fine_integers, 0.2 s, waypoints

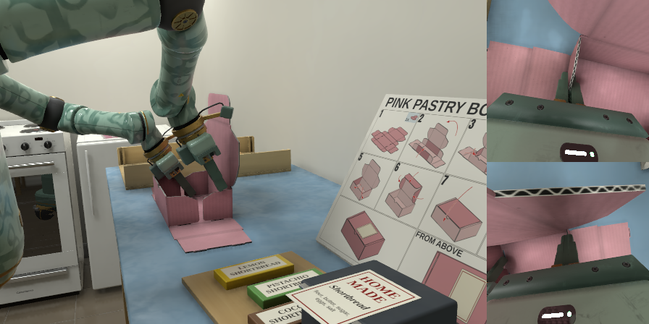R 535 -40 82, 42 -8 -90, -18 -98 0, 0. L 551 169 19, 53 -10 -84, -21 -98 -1, 2. Base. Camera 122 -868 317, 49 85 -20, 86 -50 -4
53550,-4025,8204,30094,-2766,6789,0,55147,16937,1860,29504,-3158,8700,248,0,0,0

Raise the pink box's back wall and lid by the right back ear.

53584,-4354,7760,30149,-2756,6426,0,55212,16933,1217,29543,-3230,8744,0,-5,-2,1
